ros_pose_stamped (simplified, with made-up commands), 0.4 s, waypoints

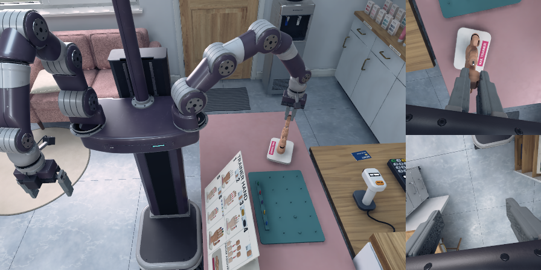R 341 -230 409, 0 0 -100, 0 100 0, 94. L -94 627 274, 0 -1 -100, -37 -93 1, 16. Base. Camera 834 220 1105, -71 1 -70, 4 100 -3
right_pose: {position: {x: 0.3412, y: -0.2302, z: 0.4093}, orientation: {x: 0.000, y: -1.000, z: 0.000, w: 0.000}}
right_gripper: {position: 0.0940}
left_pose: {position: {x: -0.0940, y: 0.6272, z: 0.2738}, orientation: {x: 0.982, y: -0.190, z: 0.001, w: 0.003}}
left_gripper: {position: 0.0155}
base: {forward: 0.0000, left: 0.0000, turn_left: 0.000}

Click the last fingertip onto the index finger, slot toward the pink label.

right_pose: {position: {x: 0.3414, y: -0.2302, z: 0.4092}, orientation: {x: 0.000, y: -1.000, z: 0.000, w: 0.001}}
left_pose: {position: {x: -0.0907, y: 0.6260, z: 0.2694}, orientation: {x: 0.982, y: -0.191, z: 0.002, w: 0.003}}
left_gripper: {position: 0.0000}
base: {forward: 0.0000, left: 0.0001, turn_left: 0.000}
